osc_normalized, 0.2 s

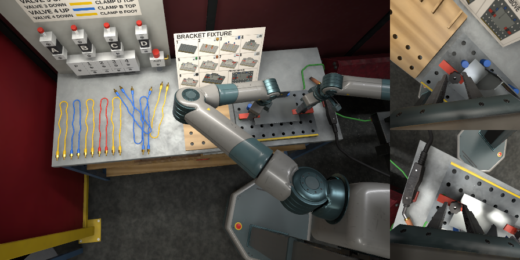R 533 110 70, 0 0 -100, -59 81 0, 47. L 450 346 70, 0 0 -100, 94 -34 0, 47. Base. Camera -40 532 1199, 29 6 -96, 24 -97 2

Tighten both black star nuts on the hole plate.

[0.000, 0.000, 0.000, 0.001, 0.001, -0.510, 0.89, 0.004, -0.002, -0.002, 0.002, -0.005, -0.510, 0.89, 0.000, 0.000, 0.000]
